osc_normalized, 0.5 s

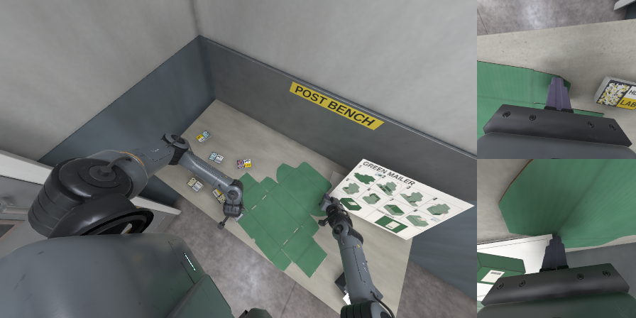R 665 -145 26, 60 34 -73, -47 88 3, 0. L 235 118 15, 2 -2 -100, 1 100 -2, 0. Base. Camera 198 45 906, 26 30 -92, 76 -65 0

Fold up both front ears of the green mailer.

[-0.193, 0.052, 0.017, 0.005, -0.012, -0.084, 0.97, 0.012, -0.005, 0.029, 0.000, 0.000, 0.000, 0.97, 0.000, 0.000, 0.000]
